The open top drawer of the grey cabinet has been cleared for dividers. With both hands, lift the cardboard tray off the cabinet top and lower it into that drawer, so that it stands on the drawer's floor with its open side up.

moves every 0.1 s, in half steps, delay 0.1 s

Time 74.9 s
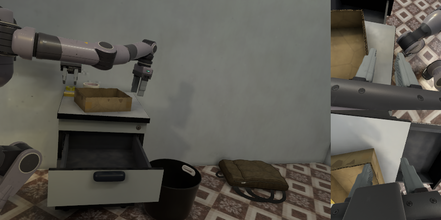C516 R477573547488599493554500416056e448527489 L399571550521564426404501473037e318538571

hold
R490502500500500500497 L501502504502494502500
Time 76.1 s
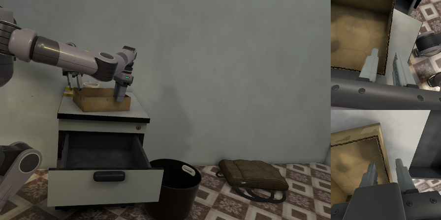C516 R456585545489599493553500415034e452536478 L406580553536574443416499446030e315540572

R498514500 L504510491
hold
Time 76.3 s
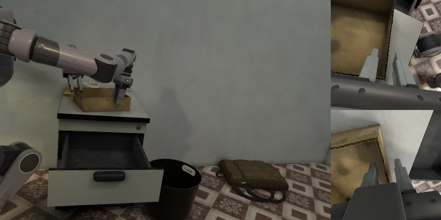C516 R456587545488599493554500416034e451537478 L407581552536574443416499446030e316541572

R500502500 L500502498500500500497
R500500500500500500494 L500500500500500500494
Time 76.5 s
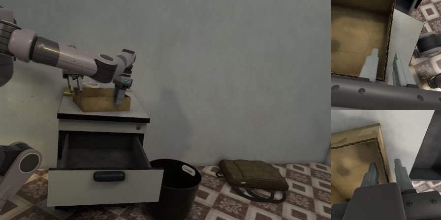C516 R456587545488599493554500416034e451537477 L407581552536574443416499446030e316541572

R500500500
R500500500500500500494
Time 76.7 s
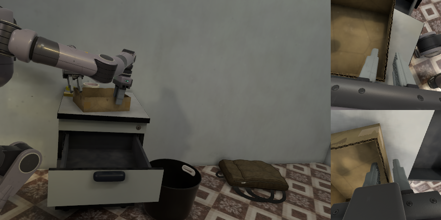C516 R456587545488599493554500416028e451537477 L407581552536574443416499446025e316541572

L500500500500500500494
R500500500500500500494
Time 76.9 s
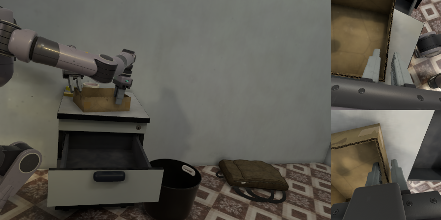C516 R456587545488599493554500416022e451537477 L407581552536574443416499446019e316541572

L500500500500500500494
R500500500500500500494
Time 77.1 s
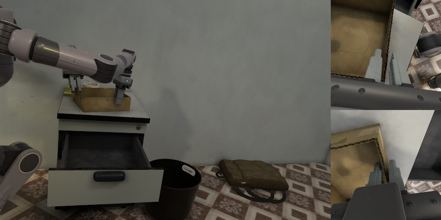C516 R456587545488599493554500416016e451537477 L407581552536574443416499446013e316541572

L500500502500500500496
R500500500500500500497
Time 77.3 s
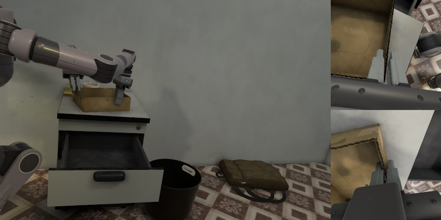C516 R456587545488599493554500416010e451537477 L407581552536574443416499446008e316541572

L500500500500500498497
hold
